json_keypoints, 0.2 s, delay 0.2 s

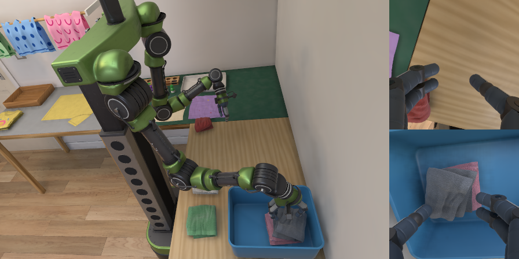R 584 -389 153, 4 0 -100, -100 0 -4, 60, tips 0 -39 145, 12 38 147, -12 38 147. L 350 243 111, 2 -7 -100, 33 -94 7, 42, tips 0 30 145, 12 -29 147, -12 -29 147. Base. Camera 446 -897 1062, -18 73 -66, 98 9 -17
{"right": {"points": [579.6, -388.6, 273.0, 624.0, -389.3, 154.6, 544.1, -389.1, 151.6], "thumb": [0.0, -39.2, 145.2], "index": [11.5, 37.8, 146.6], "middle": [-11.5, 37.7, 146.6]}, "left": {"points": [346.5, 250.8, 230.2, 359.8, 213.5, 112.8, 339.2, 271.6, 108.2], "thumb": [0.0, 30.1, 145.3], "index": [11.5, -28.5, 146.6], "middle": [-11.5, -29.2, 146.7]}, "base": [0.0, 0.0, 0.000]}

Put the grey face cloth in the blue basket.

{"right": {"points": [590.2, -361.6, 249.7, 634.2, -360.6, 132.1, 560.4, -362.4, 127.7], "thumb": [0.0, -35.7, 145.3], "index": [11.5, 34.3, 146.7], "middle": [-11.5, 33.7, 146.6]}, "left": {"points": [346.5, 250.7, 230.2, 359.9, 213.1, 112.9, 339.1, 271.7, 108.2], "thumb": [0.0, 30.8, 145.4], "index": [11.5, -29.4, 146.8], "middle": [-11.5, -29.3, 146.7]}}
